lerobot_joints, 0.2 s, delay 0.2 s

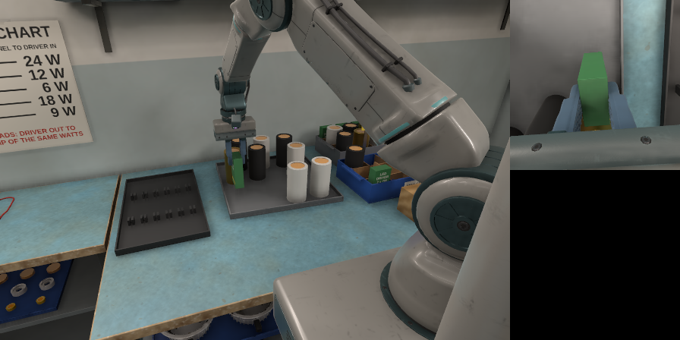R joints -31 46 -22 85 20 53 6, 621 171 115, 0 0 -100, 5 100 0, 25. Torso joints 510. Base. Camera -161 333 486, 86 -24 -45, -28 -96 -3
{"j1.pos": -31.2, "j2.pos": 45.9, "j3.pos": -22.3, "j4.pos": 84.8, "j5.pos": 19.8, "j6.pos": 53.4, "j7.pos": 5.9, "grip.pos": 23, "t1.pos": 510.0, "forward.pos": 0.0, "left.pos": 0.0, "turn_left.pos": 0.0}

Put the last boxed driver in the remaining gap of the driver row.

{"j1.pos": -31.8, "j2.pos": 37.7, "j3.pos": -26.7, "j4.pos": 85.9, "j5.pos": 18.3, "j6.pos": 60.9, "j7.pos": 8.4, "grip.pos": 0, "t1.pos": 508.7, "forward.pos": 0.0, "left.pos": 0.0, "turn_left.pos": 0.0}
